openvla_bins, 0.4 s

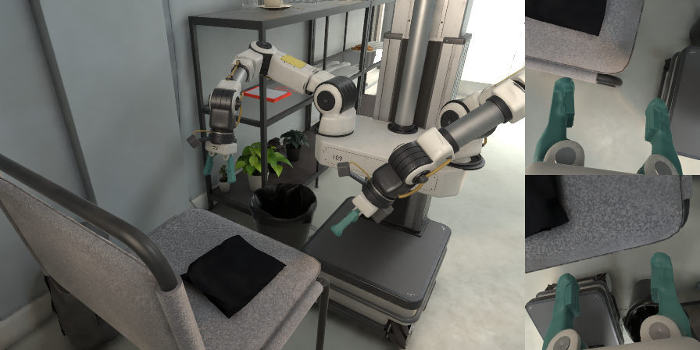R -116 -1 989, -10 95 29, -81 -24 53, 72. L 181 103 799, -51 65 57, 57 -24 78, 72. Camera 1075, -2 -87 -49

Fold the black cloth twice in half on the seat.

done
